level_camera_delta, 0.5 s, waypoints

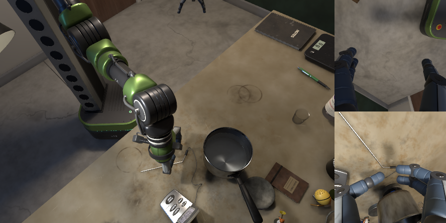R -33 635 267, 18 95 25, 17 -28 94, 20, tips 0 -19 130, 12 18 131, -12 18 131. L 75 817 1223, 0 100 0, -100 0 1, 126, tips 0 75 145, 12 -74 147, -12 -74 147. Camera 1602, -7 84 54, 100 8 0

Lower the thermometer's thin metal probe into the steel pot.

R499537482468454514501t500500500i500500500m500501500 L500500500500500500500
